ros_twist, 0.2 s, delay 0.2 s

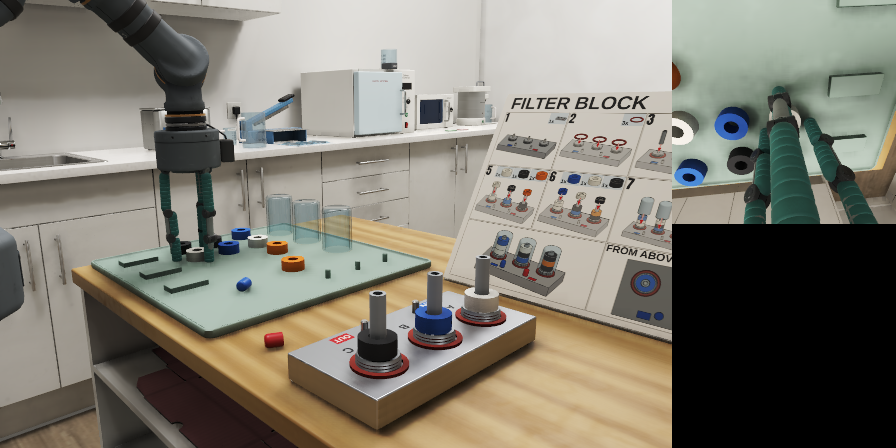R 454 146 23, 0 0 -100, -77 -64 0, 48. Base. Camera 40 -687 267, 64 74 -22, 75 -66 -2

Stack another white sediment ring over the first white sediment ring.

twist: {linear: {x: 0.000, y: 0.000, z: -0.002}, angular: {x: 0.00, y: 0.00, z: 0.00}}
gripper: {position: 0.030}
cmd_vel: {linear: {x: 0.000, y: 0.000}, angular: {z: 0.00}}
